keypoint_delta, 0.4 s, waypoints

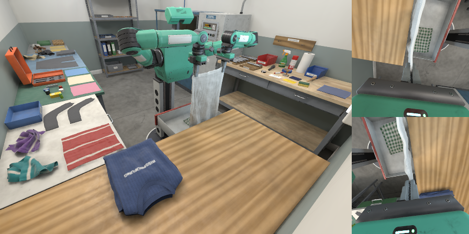R 130 346 947, 0 100 0, 58 0 -82, 3. L 334 363 1095, 0 100 1, -58 -1 82, 3. Base. Camera 1555, 2 58 82, 100 -3 0

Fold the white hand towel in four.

R504501495503499497498500504 L505501496502500493497499501 B500500500
